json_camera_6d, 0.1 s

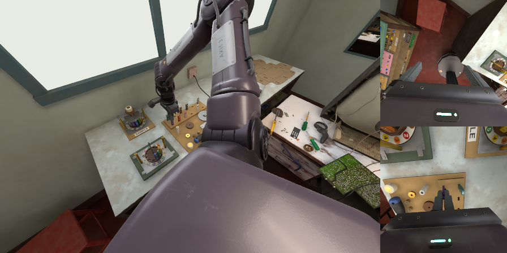R -108 -48 724, 0 64 77, -64 -60 49, 5. L -474 207 186, 0 64 77, 45 -69 57, 110. Base. Head -63 50. Camera 612, 0 -63 -77
{"right": {"position": [-0.108, -0.048, 0.724], "rotation": [-0.769, 0.490, -0.410, -0.639, -0.595, 0.487], "gripper": 0.005}, "left": {"position": [-0.474, 0.207, 0.186], "rotation": [-0.894, -0.346, 0.284, 0.448, -0.689, 0.570], "gripper": 0.110}, "base": [0.000, 0.000, 0.000], "head": [-1.106, 0.880]}

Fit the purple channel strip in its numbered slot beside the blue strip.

{"right": {"position": [-0.112, -0.056, 0.690], "rotation": [-0.788, 0.472, -0.395, -0.615, -0.609, 0.500], "gripper": 0.000}, "left": {"position": [-0.474, 0.207, 0.185], "rotation": [-0.894, -0.347, 0.283, 0.448, -0.690, 0.569], "gripper": 0.110}, "base": [0.000, 0.000, 0.000], "head": [-1.105, 0.879]}
